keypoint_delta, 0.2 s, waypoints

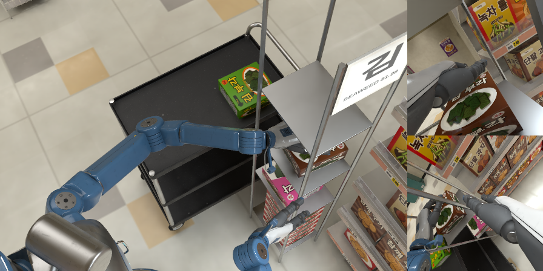R 123 1547 566, -14 33 93, 78 62 -10, 66, tips 98 125 123, 48 204 137, 8 221 141, -33 210 133, -70 175 117. L 283 1635 796, 43 90 8, -82 43 -37, 15, tips 97 -124 123, 42 -156 170, 8 -166 180, -26 -156 172, -58 -132 148. Camera 2728, -6 88 47, 100 6 0

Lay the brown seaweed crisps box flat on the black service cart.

R501500500495497500502502500t500500500i500503494m500501498r500500500 L547502524501499507506494513t500500500i500500499m500499500
